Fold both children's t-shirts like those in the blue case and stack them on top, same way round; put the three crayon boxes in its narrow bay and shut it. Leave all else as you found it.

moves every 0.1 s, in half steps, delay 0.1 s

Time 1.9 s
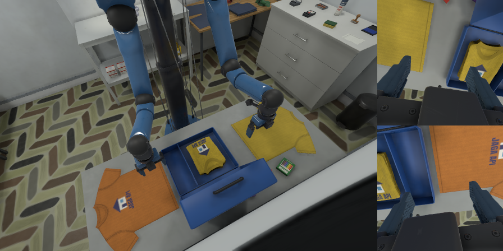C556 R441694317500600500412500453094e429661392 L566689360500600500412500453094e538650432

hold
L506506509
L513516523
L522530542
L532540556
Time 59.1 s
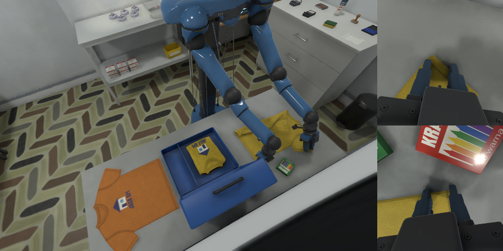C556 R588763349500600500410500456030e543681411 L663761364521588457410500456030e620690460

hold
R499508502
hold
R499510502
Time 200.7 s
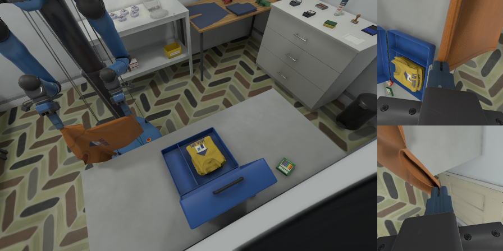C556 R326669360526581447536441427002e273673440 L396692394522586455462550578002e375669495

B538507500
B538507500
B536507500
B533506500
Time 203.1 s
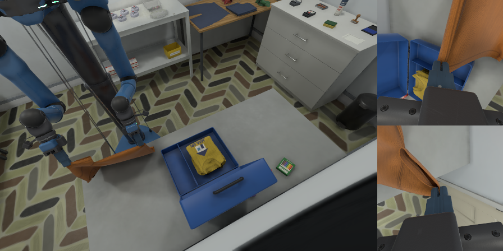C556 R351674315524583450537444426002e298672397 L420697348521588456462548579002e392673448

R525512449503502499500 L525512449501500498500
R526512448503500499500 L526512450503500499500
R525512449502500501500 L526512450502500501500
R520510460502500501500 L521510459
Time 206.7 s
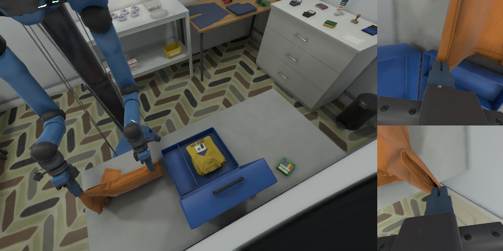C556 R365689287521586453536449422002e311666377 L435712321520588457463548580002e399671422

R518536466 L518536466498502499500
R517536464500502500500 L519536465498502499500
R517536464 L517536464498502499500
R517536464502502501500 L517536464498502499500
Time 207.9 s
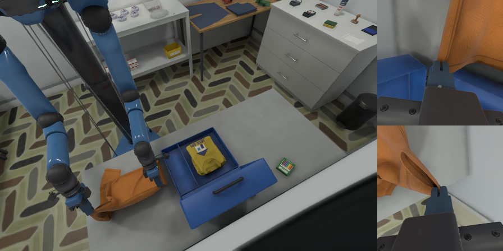C556 R373704272520586454534450420002e318659366 L442727306520587454466550580002e405666408

hold
hold
hold
R494492505 L494488508500498500500
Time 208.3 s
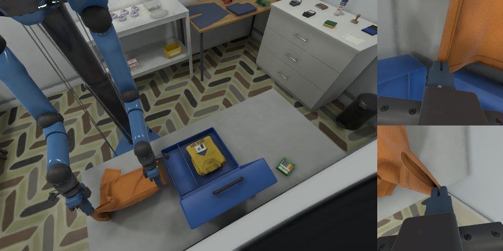C556 R373704272520587454534450420002e318659366 L442727306520587454466550580002e405666408

R485484512501502498500 L486478517501496498500
R479476517504502498500 L478466526502494497500
R474468521504502498500 L474454531502494497500
R472466524502504497500 L472452534504494498500
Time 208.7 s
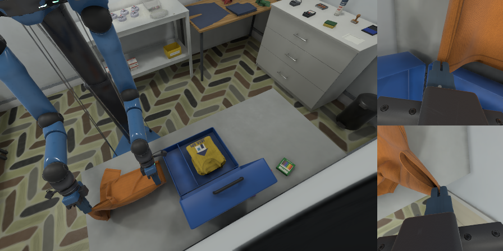C556 R371701274520587455533451419002e316660368 L439723309522587456464549579002e403668412

R473468523502504497500 L472454534504492498500
R473468523504504498500 L473452533505492496500
R471468521 L473454533505492496500
R471470521504502498500 L471454531504492498500
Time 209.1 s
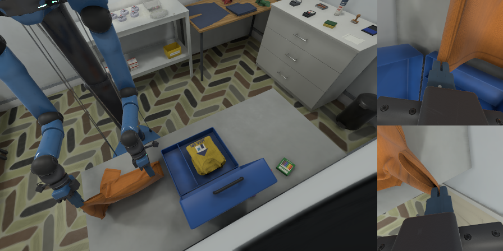C556 R363693280521588456529452417002e312663372 L432711317527588460461548579002e399670419

R471470521504504498500 L469454532502492497500
R469468520502504497500 L466452532503492495500
R468470519502504497500 L465452534503492495500
R466470518502502494500 L461450532503490495500
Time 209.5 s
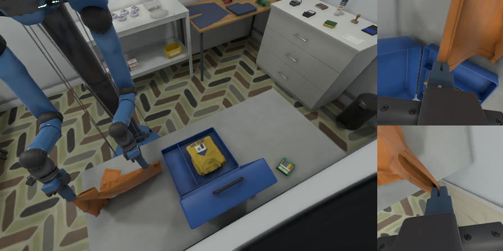C556 R358687284522588458527453416002e309665374 L426702324531588463458547577002e397671422

R466470518502502494500 L461450532503490495500
R466472518501504496500 L461452532503490495500
R467472516501504496500 L460452531503490495500
R466472518503504495500 L460452531503490495500
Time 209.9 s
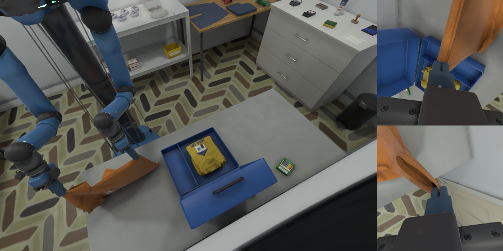C556 R349680288524587458522453415002e305667377 L416689332538587468453547575002e394671423

R467470516503504495500 L463452530503492495500
R474476514 L470462526505494496500
R482484509499502497500 L478472519504494498500
R491492506 L489486509501496498500
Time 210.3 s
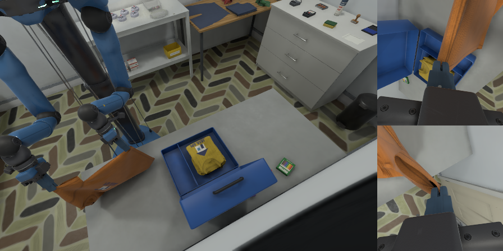C556 R343675291526587459519453414002e303667378 L409681337542587472451547574002e392671422

L497496501
hold
hold
hold
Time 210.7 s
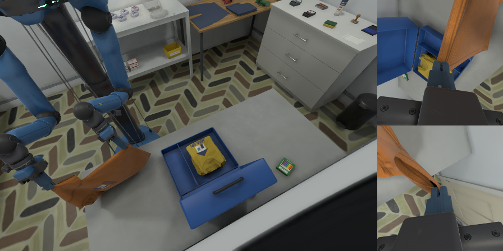C556 R342674292527587458519453414002e302668378 L408679338543586474450547573002e391671421

hold
hold
hold
hold
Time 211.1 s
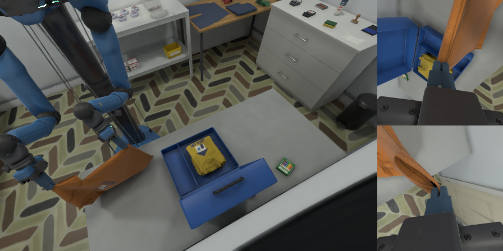C556 R342674292527587458519453414002e302668378 L408679338543586474450547573002e391671421

hold
hold
hold
hold
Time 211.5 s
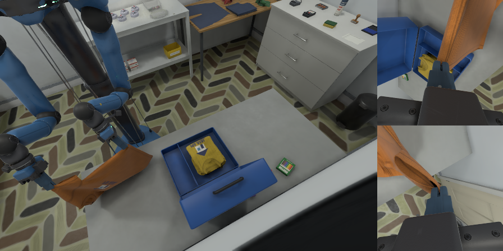C556 R342674292527587458519453414002e302668378 L408679338543586474450547573002e391671421

hold
hold
hold
hold
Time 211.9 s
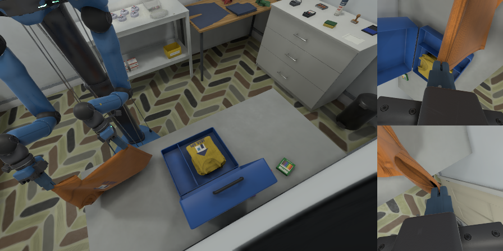C556 R342674292527587458519453414002e302668378 L408679338543586474450547573002e391671421

hold
hold
hold
hold
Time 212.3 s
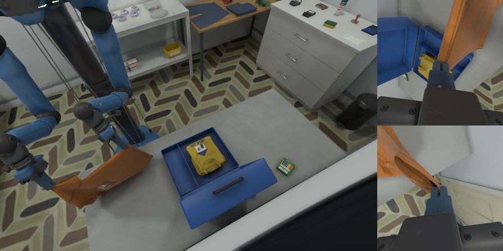C556 R342674292527587458519453414002e302668378 L408679338543586474450547573002e391671421

hold
R492502504 L492498504497500501500
R483506508503500499500 L483498508493502503500
R472508513 L475498512489504505500
R464508517502500501500 L467498516487504508500
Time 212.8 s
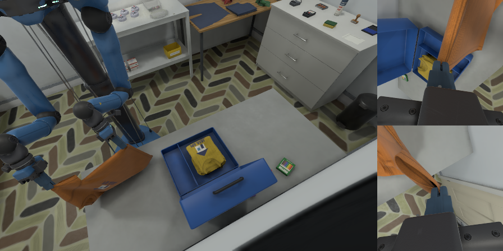C556 R340675292527587459519454413002e302668379 L406679339542586471450548572002e391671423

R462510520502500501500 L463498516486504510500
R462512520503500499500 L463498516487504508500
R463514519504500501500 L464498514486504507500
R463514516 L467498514486504507500
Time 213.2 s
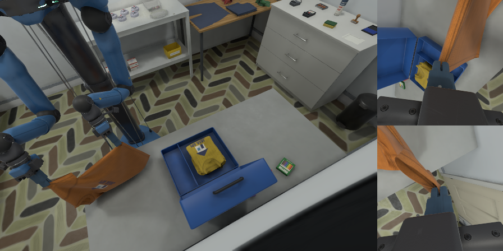C556 R332677296527588460519455413002e298670384 L398679342536585462450552569002e391672430

R469510513 L472500513490504508500
R479506510 L480500508492504504500
R489502505 L491498503496502502500
L497500501499500502500
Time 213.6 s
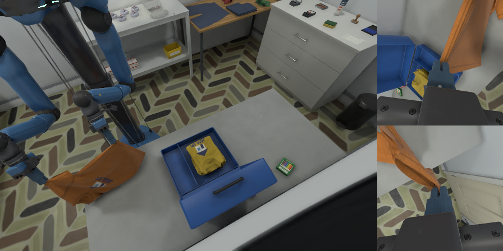C556 R326679299526588462519456412002e296671387 L392678345531583453449556566002e393673437

L500500500
hold
hold
hold
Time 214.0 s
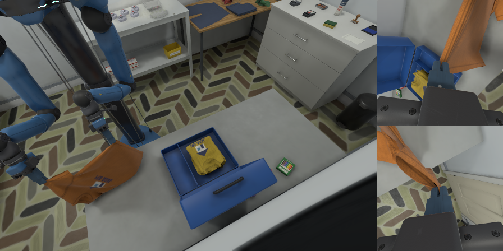C556 R325680299526589462519456412002e295671388 L392678345530583453449556565002e393673437

hold
hold
hold
hold
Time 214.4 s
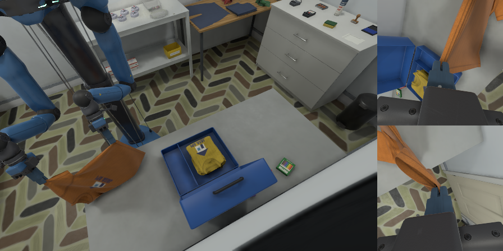C556 R325680299526589462519456412002e296671388 L392678345530583453449556565002e393673437

hold
hold
hold
hold
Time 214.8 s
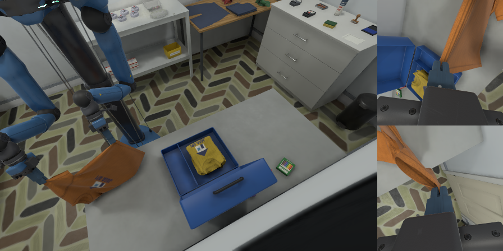C556 R325680299526589462519456412002e296671388 L392678345530583453449556565002e393673437

hold
hold
hold
hold
hold
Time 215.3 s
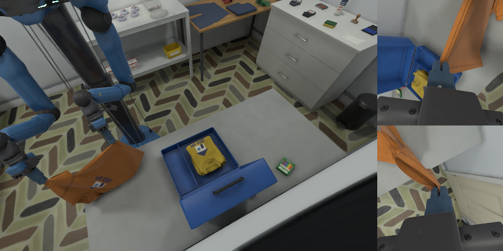C556 R325680299526589462519456412002e296671388 L392678345530583453449556565002e393673437

hold
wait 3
R506504495502500501500 L506504495
R512510486 L512510489503500499500
R520514477 L518516484507500497500
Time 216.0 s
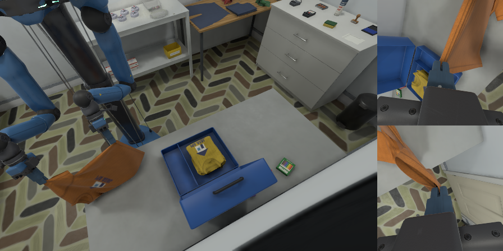C556 R326680299526589462519457412002e296671387 L392679344530583453449556565002e393673437

R525516471501498498500 L523520477507500497500
R526520469503498499500 L525522474507500497500
R527520470502498501500 L527522475507500497500
R527518470502498501500 L524520475505500496500
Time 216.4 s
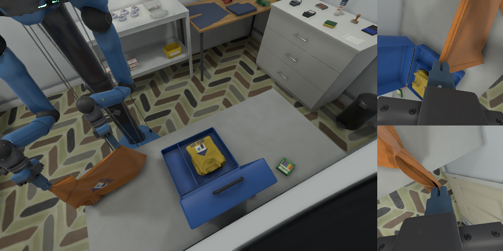C556 R331684293526589464520458411002e298669383 L397683340532585457450553568002e392673433

R527518470 L523520477505500496500
R526520472502498501500 L527524475507500497500
R528524473 L529530471506502499500
R528528473502498501500 L533538469
